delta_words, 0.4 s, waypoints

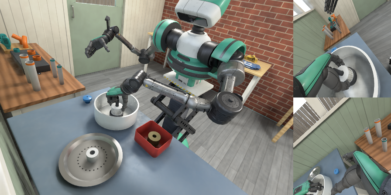R -231 316 874, 27 38 -88, -95 23 -20, 96, tips 15 -12 123, 21 106 124, 4 106 125, -13 107 122, -28 104 102. L -66 469 597, 0 100 -1, 83 0 -56, 54, tips 15 -11 124, 24 -79 126, 6 -81 126, -10 -43 56, -22 -42 51. Camera 533, 9 55 83, 99 -16 0

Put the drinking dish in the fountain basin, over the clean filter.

R right 0 L up 1 open 12t500505500i500492500m500494500r500501508l501503504
